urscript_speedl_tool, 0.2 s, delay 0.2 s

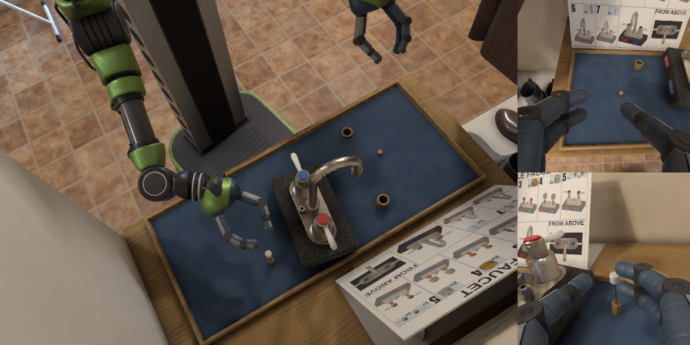R -93 810 246, 70 17 -69, -70 0 -71, 24, tips 0 -21 145, 12 20 147, -12 20 146. L 188 704 600, 31 64 -70, -92 0 -40, 33, tips 0 26 146, 12 -24 147, -12 -24 146. Base. Camera 914, -10 90 43, 99 12 0

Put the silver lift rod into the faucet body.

speedl(in_tool([0.000, 0.000, 0.000, 0.00, 0.00, 0.00]), a=5) # right
rq_move(206) # right
set_thumb([0.000, 0.000, 0.000]) # right
set_index([0.000, 0.000, 0.000]) # right
set_middle([0.000, 0.000, 0.000]) # right
speedl(in_tool([0.000, 0.000, 0.000, 0.00, 0.00, 0.00]), a=5) # left
rq_move(188) # left
set_thumb([0.000, 0.000, 0.000]) # left
set_index([0.000, 0.000, 0.000]) # left
set_middle([0.000, 0.000, 0.000]) # left
set_base([0.000, 0.000, 0.00])
